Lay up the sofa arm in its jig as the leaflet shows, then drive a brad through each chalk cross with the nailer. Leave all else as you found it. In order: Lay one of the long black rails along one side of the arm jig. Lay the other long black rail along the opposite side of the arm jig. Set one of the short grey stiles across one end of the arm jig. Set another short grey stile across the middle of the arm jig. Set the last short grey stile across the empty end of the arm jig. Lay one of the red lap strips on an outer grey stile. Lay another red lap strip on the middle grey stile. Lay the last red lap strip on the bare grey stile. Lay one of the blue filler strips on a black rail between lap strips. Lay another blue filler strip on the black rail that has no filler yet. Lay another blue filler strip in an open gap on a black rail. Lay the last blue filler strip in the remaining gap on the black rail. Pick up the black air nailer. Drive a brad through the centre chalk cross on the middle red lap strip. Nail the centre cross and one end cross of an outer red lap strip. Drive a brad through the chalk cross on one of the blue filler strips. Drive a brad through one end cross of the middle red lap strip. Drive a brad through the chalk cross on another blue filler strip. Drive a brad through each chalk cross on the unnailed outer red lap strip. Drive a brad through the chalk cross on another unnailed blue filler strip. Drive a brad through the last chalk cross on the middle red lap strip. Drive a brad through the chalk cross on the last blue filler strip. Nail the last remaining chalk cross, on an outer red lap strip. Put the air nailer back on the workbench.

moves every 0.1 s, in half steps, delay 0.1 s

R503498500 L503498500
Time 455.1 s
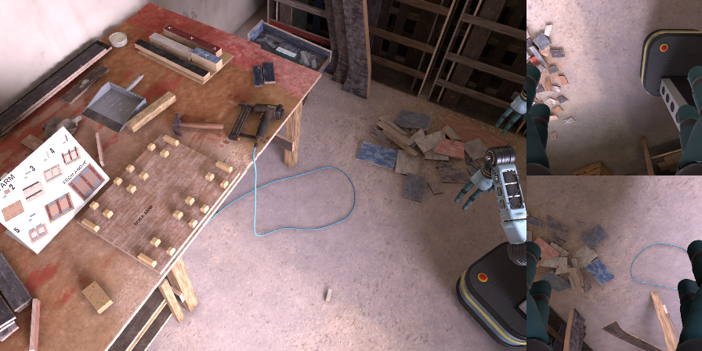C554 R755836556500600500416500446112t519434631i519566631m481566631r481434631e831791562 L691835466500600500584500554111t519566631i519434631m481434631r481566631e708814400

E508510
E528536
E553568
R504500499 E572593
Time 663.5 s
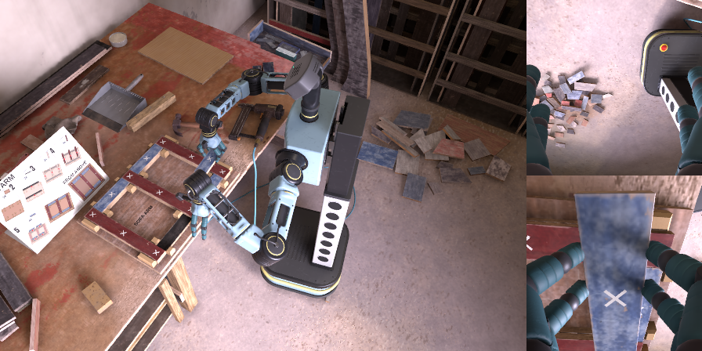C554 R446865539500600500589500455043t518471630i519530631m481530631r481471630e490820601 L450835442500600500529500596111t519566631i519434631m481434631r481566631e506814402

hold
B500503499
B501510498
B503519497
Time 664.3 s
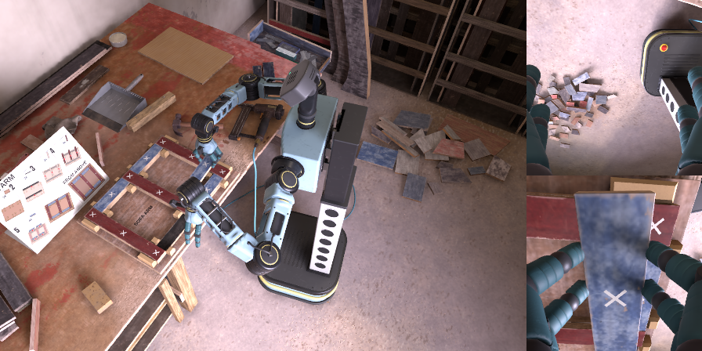C554 R441865528500600500589500454043t519471630i519530631m481530631r481471630e484820587 L443835431500600500531500595111t519566631i519434631m481434631r481566631e496814388

B508554493
B508557493
B508559492
B508559492
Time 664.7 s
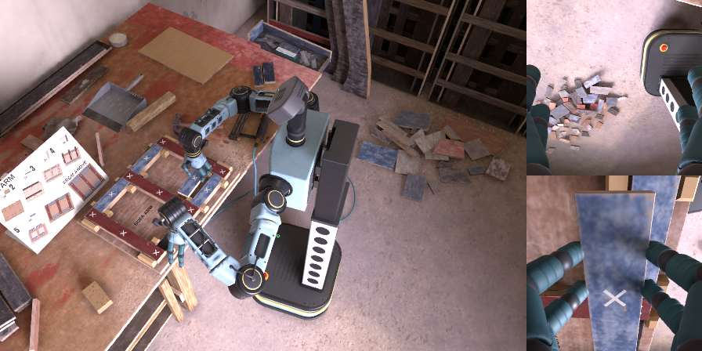C554 R430865509500600500588500452043t519471630i519530631m481530631r481471630e475820566 L430835412500600500533500594111t519566631i519434631m481434631r481566631e483814367

B508558492
B508554493
B508550493
B507544494
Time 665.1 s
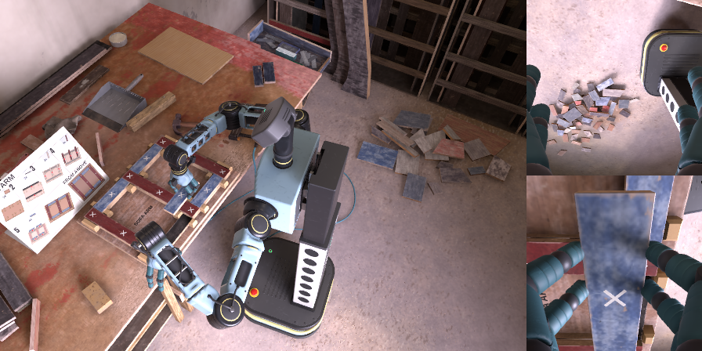C554 R419865489500600500586500450043t519471630i519530631m481530631r481471630e466820546 L417836392500600500535500594111t519566631i519434631m481434631r481566631e469814347

B505538495
B504529496
B503521497
B502511499
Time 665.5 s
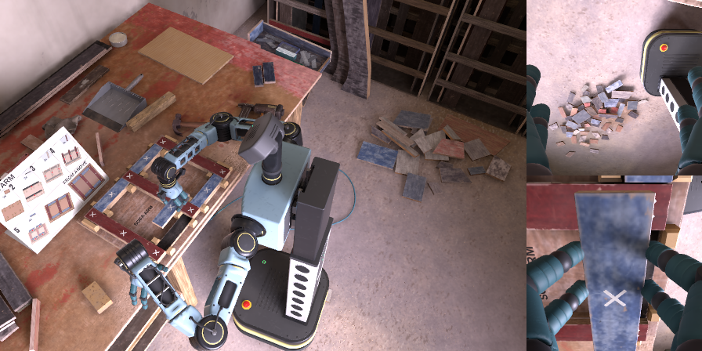C554 R412865477500600500586500448043t519471630i519530631m481530631r481471630e461821536 L409836380500600500536500593111t519566631i519434631m481434631r481566631e461814336

hold
hold
hold
hold
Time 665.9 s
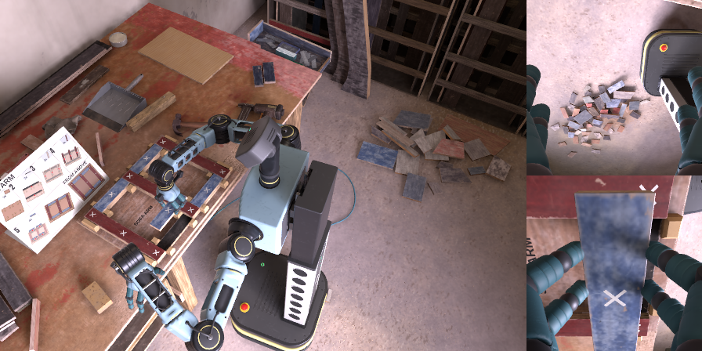C554 R412865477500600500586500448043t519471630i519530631m481530631r481471630e460820535 L408835380500600500537500593111t519566631i519434631m481434631r481566631e460814335

hold
hold
hold
hold
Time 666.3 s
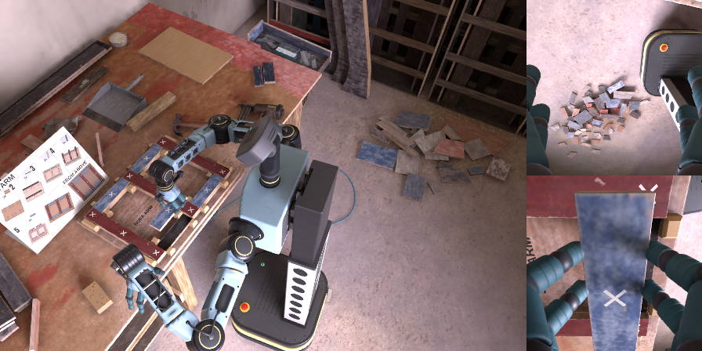C554 R411865476500600500586500448043t519471630i519530631m481530631r481471630e460820534 L408836379500600500536500593111t519566631i519434631m481434631r481566631e460814335

R505506491502500499500
R509518479504500499500
R516538459506500498500
R521552444507500497500
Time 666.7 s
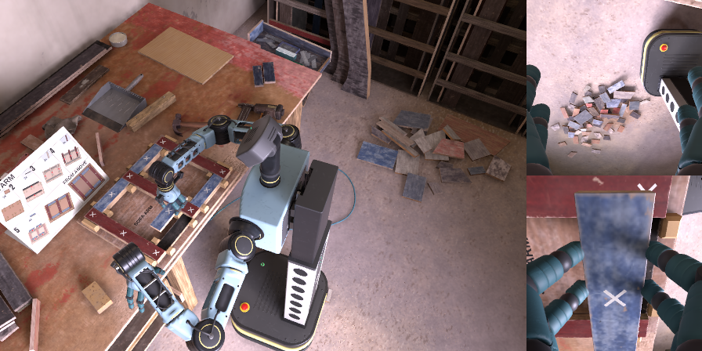C554 R412867474501600501586500448043t519471630i519530631m481530631r481471630e459821532 L408835379500600500536500593111t519566631i519434631m481434631r481566631e460814335

R521558444507500495500
R519554456507500495500
R513546473
R508538486
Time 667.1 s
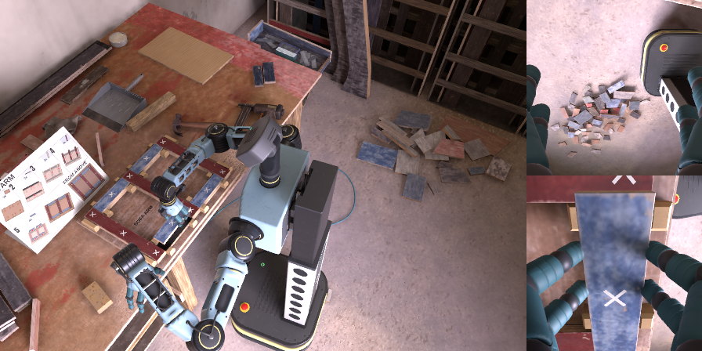C554 R415876466504600505586499448043t519471630i519530631m481530631r481471630e458825524 L408835379500600500536500593111t519566631i519434631m481434631r481566631e460814335

R501526491
R496516491
R497512493497500503500
R500514496493500505500
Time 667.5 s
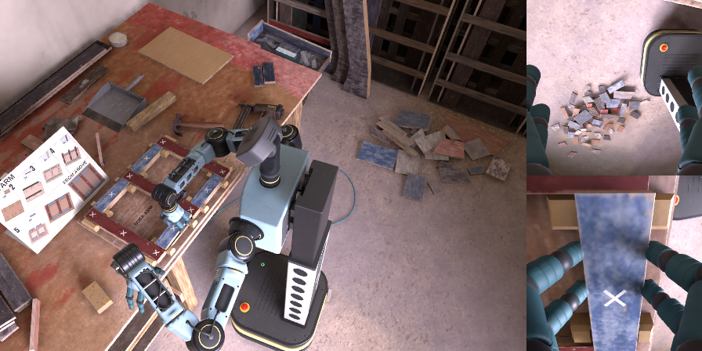C554 R415881464504600506586499448043t519471630i519530631m481530631r481471630e458827522 L408835379500600500536500593111t519566631i519434631m481434631r481566631e460814335

R503516501490500506500
R503518503490500506500t499525492i500458479m500459480r500540481
R504514505493500505500t500509498i500484496m500485496r500515496
R504510505495500504500t500499500i500501500m500501500r500499500
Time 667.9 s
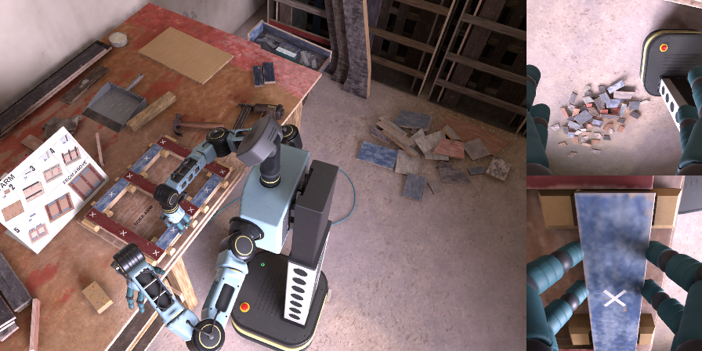C554 R415883464501600501586500448044t519471630i519530631m481530631r481471630e459829526 L408835379500600500536500593111t519566631i519434631m481434631r481566631e460814335

R504504505t501497500i500503500m500503500r500497500
Rt500496500i500505500m500505500r500496500
Rt500491500i500508500m500508500r500491500
hold
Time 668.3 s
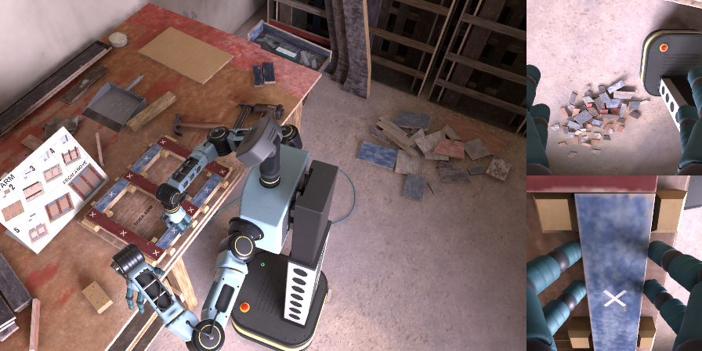C554 R415884464500600499586500448052t519467631i519534631m481534631r481467631e460830527 L408835379500600500536500593111t519566631i519434631m481434631r481566631e460814335

Rt500495500i500504500m500504500r500495500
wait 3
R503500503
hold
hold
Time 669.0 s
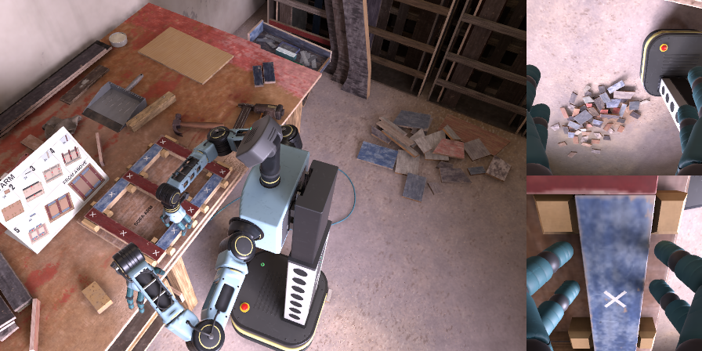C554 R415884464500600499586500448063t519460631i519539631m481539631r481461631e460830527 L408835379500600500536500593111t519566631i519434631m481434631r481566631e460814335

hold
R503486501
R503470503
R505440502
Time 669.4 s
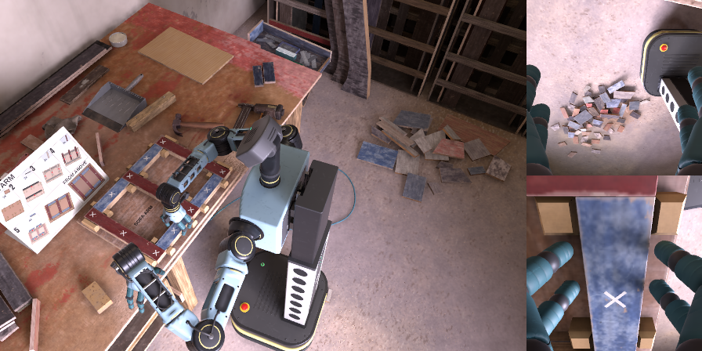C554 R415883465500600499586500448063t519460631i519539631m481539631r481461631e460829527 L408835379500600500536500593111t519566631i519434631m481434631r481566631e460814335

R507416508500502500500m500501500
R519398527500510500500
R535394551500518500500e507458551
R552408576500528500500e520452578
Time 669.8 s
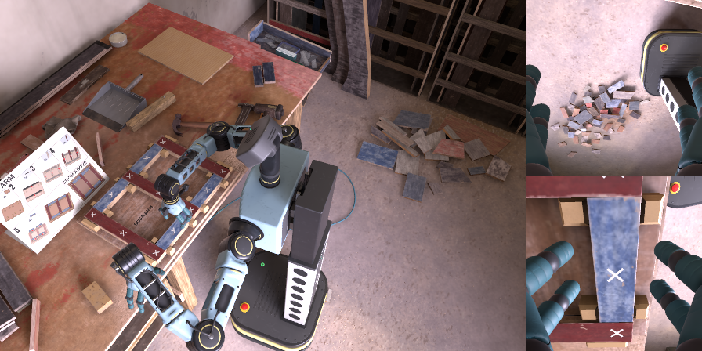C554 R417868468499600499583500445063t519460631i519539631m481540631r481461631e460823532 L408835379500600500536500593111t519566631i519434631m481434631r481566631e460814335

R563426595501536497500e537454599
R570440608501540497500e548448606
R574448613501542497500e561452607
R575450614501542497500e574458606
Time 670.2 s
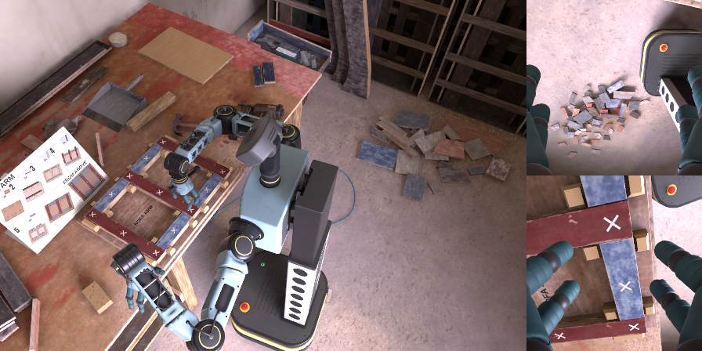C554 R427857484499600499570501429063t519460631i519539631m481540631r481461631e467816549 L408835379500600500536500593111t519566631i519434631m481434631r481566631e460814335

R577450614501542497500
R577450614501544497500e592464591 Le500500500
R577452614501544497500e599462583
R575450614500544496500e611462579
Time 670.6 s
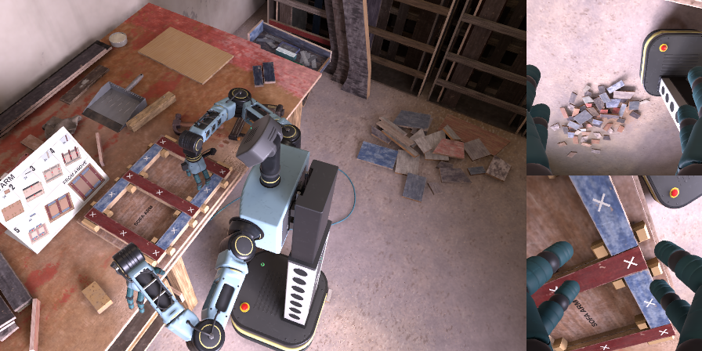C554 R439849502498600500551501414063t519460631i519539631m481540631r481461631e481810565 L408835379500600500536500593111t519566631i519434631m481434631r481566631e460814335

R575452614500542496500
R576450612501542497500
R576450612501542497500
R577452614501544497500
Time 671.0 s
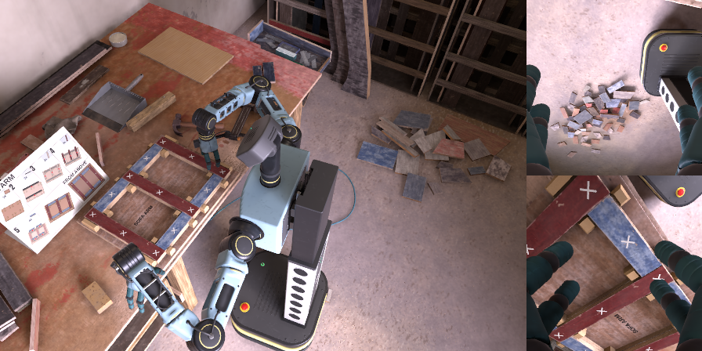C554 R451841520499600500529500404063t519460631i519539631m481540631r481461631e501806575 L408835379500600500536500593111t519566631i519434631m481434631r481566631e460814335

R574452613501544497500
R570454608501540497500
R566458597501536497500
R551468575501528497500
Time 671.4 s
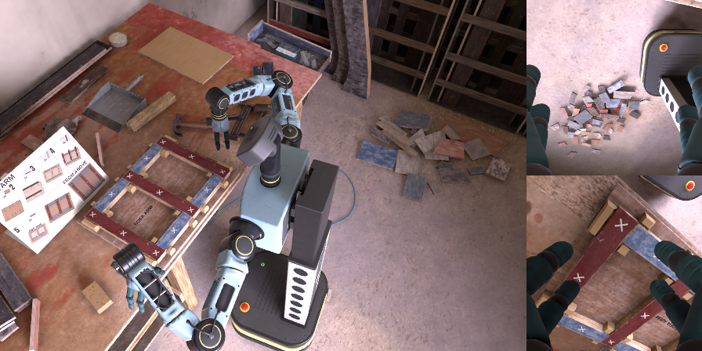C554 R462833538499600500507500400063t519460631i519539631m481540631r481461631e521805579 L408835379500600500536500593111t519566631i519434631m481434631r481566631e460814335

R536476553501520497500
R521486531499512498500
hold
hold
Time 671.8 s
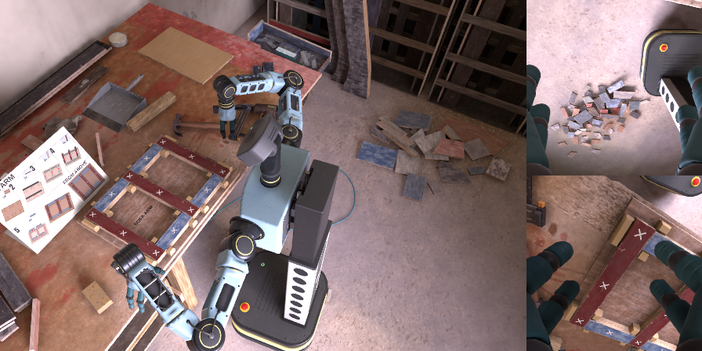C554 R466830545500600499498499400063t519460631i519539631m481540631r481461631e527805579 L408835379500600500536500593111t519566631i519434631m481434631r481566631e460814335

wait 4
R502500499
R501502497
hold
R502500499
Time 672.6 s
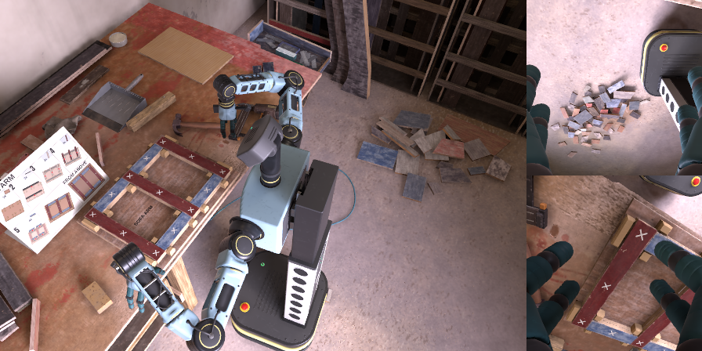C554 R466830545500600500498500400063t519460631i519539631m481540631r481461631e527806579 L408835379500600500536500593111t519566631i519434631m481434631r481566631e460814335

hold
hold
B500500498
B501499493
B502498485
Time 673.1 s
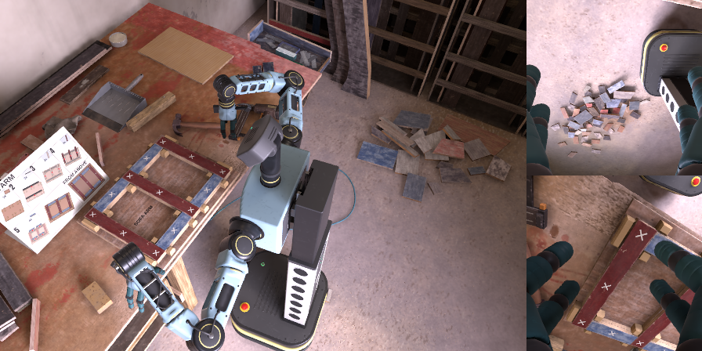C554 R467830545500600500497500400063t519460631i519539631m481540631r481461631e528805579 L407835380500600500537500593111t519566631i519434631m481434631r481566631e459814336

B502498476
B503497467
B504496459
B505495453
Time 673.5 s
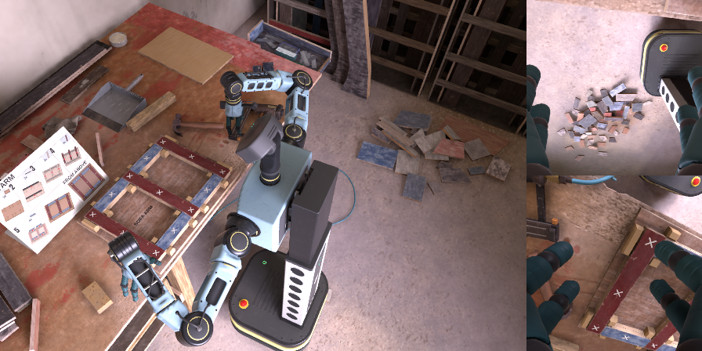C554 R475830551500600500487500401063t519460631i519539631m481540631r481461631e540805579 L400835393500600500546500589111t519566631i519434631m481434631r481566631e448814344

B505495446
B506495440
B507494434
B507493430
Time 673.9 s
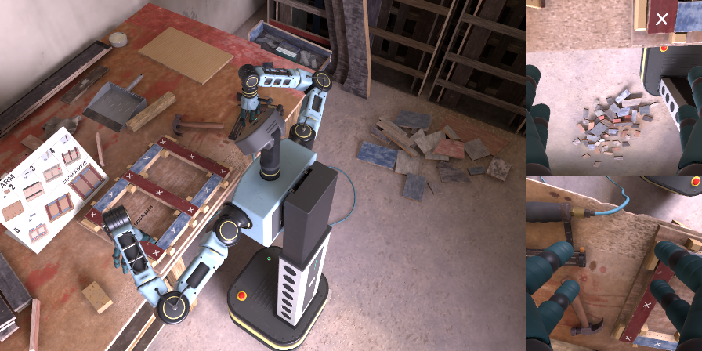C554 R493830561500600499470500405063t519460631i519539631m481540631r481461631e561805577 L391835418500600500561500579111t519566631i519434631m481434631r481566631e429814361

B507492425
B507492422
B508492419
B508492418
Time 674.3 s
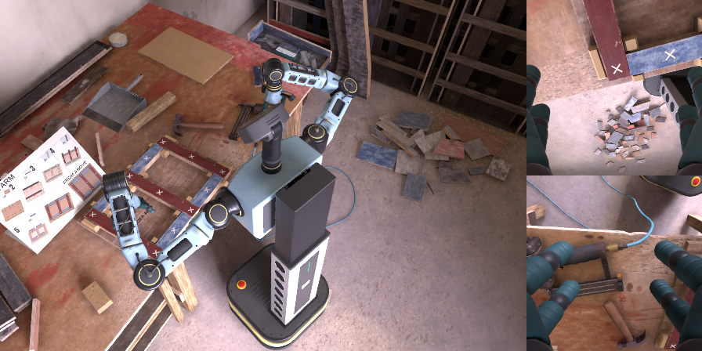C554 R518830568500600499449499414063t519460631i519539631m481540631r481461631e588805568 L386835453500600500578500563111t519566631i519434631m481434631r481566631e409814389

B508492417
B508492417
B508492418
B507492420
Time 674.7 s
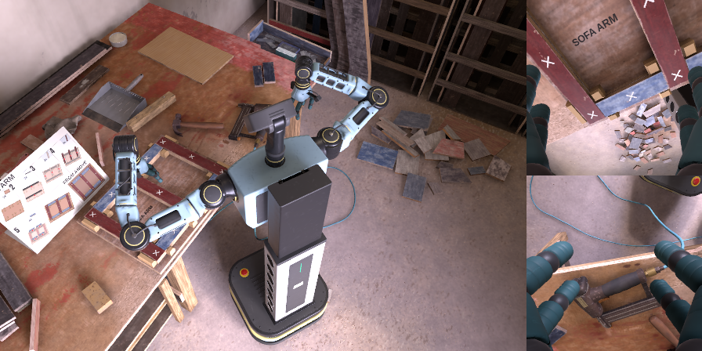C554 R546830569500600499429499430063t519460631i519539631m481540631r481461631e614805551 L389835490500600500591500542111t519566631i519434631m481434631r481566631e396814422

B507493423
B507493426
B507493430
B506494435
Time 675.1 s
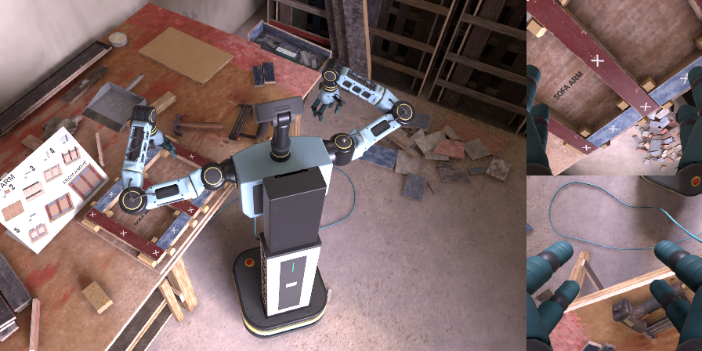C554 R570830564500600499415500447063t519460631i519539631m481540631r481461631e633805531 L400835522500600500598500520111t519566631i519434631m481434631r481566631e391814455

B506495441
B505495448
B505495455
B504496461
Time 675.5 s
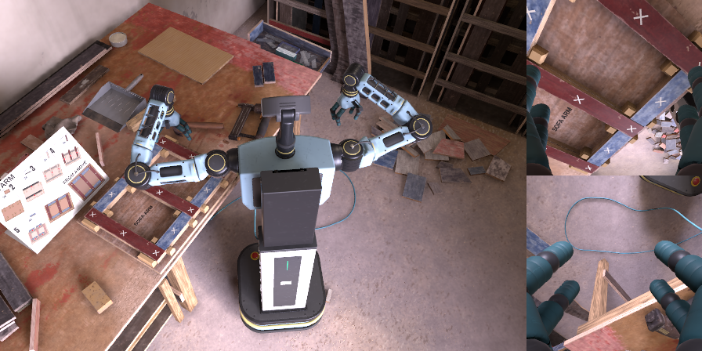C554 R587830557500600499408499462063t519460631i519539631m481540631r481461631e643805515 L412835544500600500600500504111t519566631i519434631m481434631r481566631e393814478

B503497469
B502498477
B501499486
B501500494
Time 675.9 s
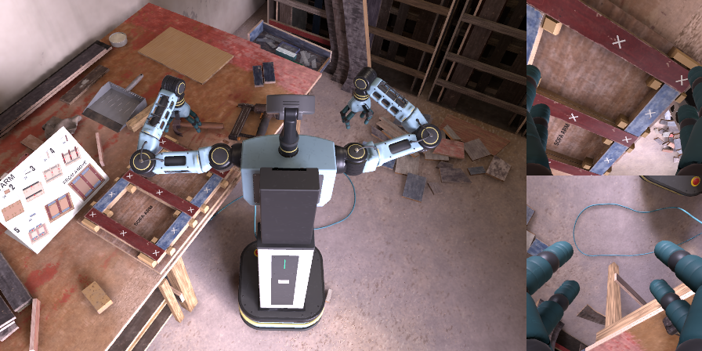C554 R594830553500600499405499469063t519460631i519539631m481540631r481461631e647805507 L419835553500600500600500497111t519566631i519434631m481434631r481566631e395814488

hold
hold
hold
hold
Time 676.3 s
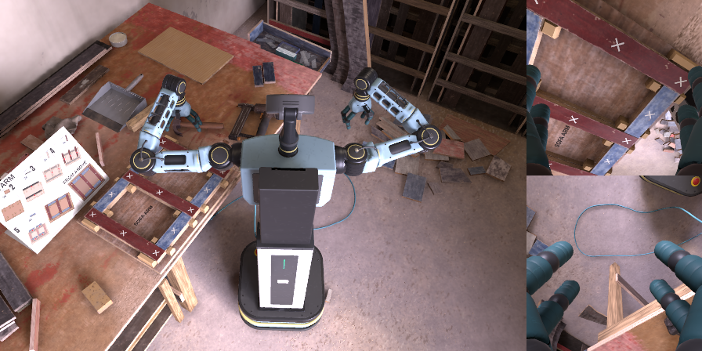C554 R594830553500600499405500469063t519460631i519539631m481540631r481461631e647805507 L419835553500600500600500497111t519566631i519434631m481434631r481566631e395814489

hold
L500500498500502500500
L498502498500504498500
L496506500502510498500
L494508502502518496500e502512500
L492514504502528494500e502518502
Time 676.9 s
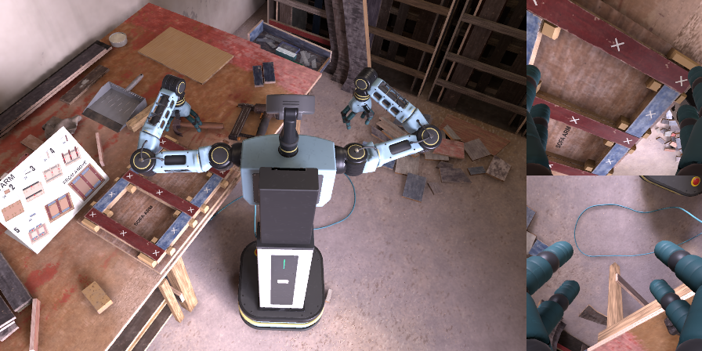C554 R594830553500600499405500469063t519460631i519539631m481540631r481461631e647805507 L418836553501600500600499493111t519566631i519434631m481434631r481566631e395815488

L492518506504536492500e502524498
L492524508506544492500e504530502
L494530512508552490500e504534500
L497534518508560488500e506542510
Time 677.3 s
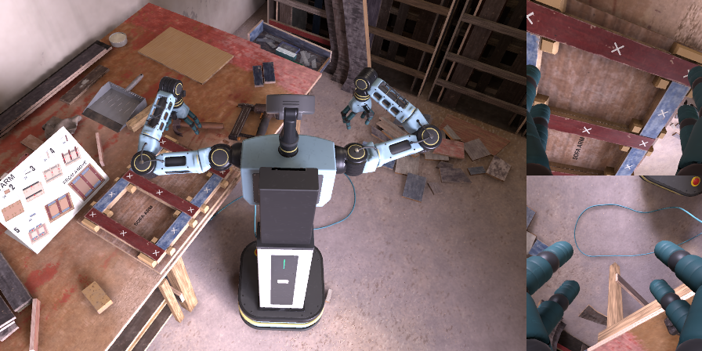C554 R594830553500600499405500469063t519460631i519539631m481540631r481461631e647806507 L417839554505600501596495473111t519566631i519434631m481434631r481566631e395819488

L503540524509570486500e506546510
L511544530513580486500e511552522
L521548537517588485500e513554528
L534548547521596485500e515556537
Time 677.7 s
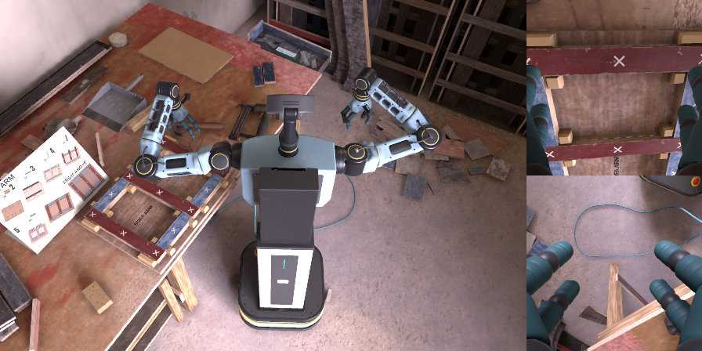C554 R594830553500600499405500469063t519460631i519539631m481540631r481461631e647806507 L418846559514599503577491437111t519566631i519434631m481434631r481566631e396827491

L550548554525604485500e520556549
L566548562527608483500e524556561
L588546569529610479500e531554575
L613544576529610475500e539554589
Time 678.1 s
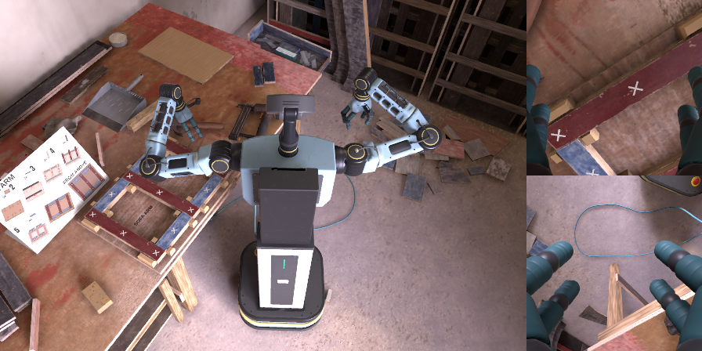C554 R594830553500600499405500469063t519460631i519539631m481540631r481461631e647806507 L426854568525597504529496404111t519566631i519434631m481434631r481566631e400836500

L639538579529608471500
L661528580529606469500e556536612
L679516576531604471500e562518620
L686502567531604477500e568498624
